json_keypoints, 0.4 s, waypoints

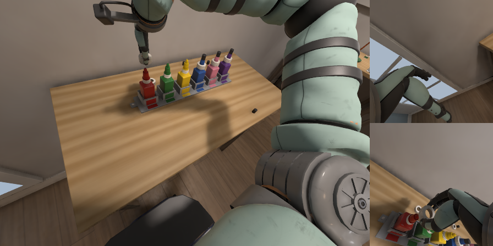R 560 -173 189, 0 0 -100, 96 -27 0, 29, tips 13 19 104, 18 60 105, 3 60 105. L 441 388 284, 0 0 -100, -95 -30 0, 81, tips 13 10 103, 18 -89 104, 3 -90 105. Base. Camera 216 -46 407, 38 -41 -83, -53 -83 17
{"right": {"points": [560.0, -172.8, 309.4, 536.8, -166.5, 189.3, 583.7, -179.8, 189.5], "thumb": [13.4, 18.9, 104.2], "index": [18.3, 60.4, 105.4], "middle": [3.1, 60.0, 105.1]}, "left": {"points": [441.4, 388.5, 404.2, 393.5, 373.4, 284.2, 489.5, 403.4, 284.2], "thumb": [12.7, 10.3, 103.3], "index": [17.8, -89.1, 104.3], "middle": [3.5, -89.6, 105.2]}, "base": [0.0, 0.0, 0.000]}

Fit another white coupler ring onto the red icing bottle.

{"right": {"points": [562.8, -170.3, 297.9, 546.8, -165.6, 177.8, 579.5, -174.2, 177.9], "thumb": [14.7, 36.8, 100.1], "index": [17.5, 47.2, 102.2], "middle": [3.3, 54.8, 103.7]}, "left": {"points": [441.3, 388.4, 404.3, 393.4, 373.3, 284.2, 489.4, 403.3, 284.3]}, "base": [0.0, -0.1, 0.000]}
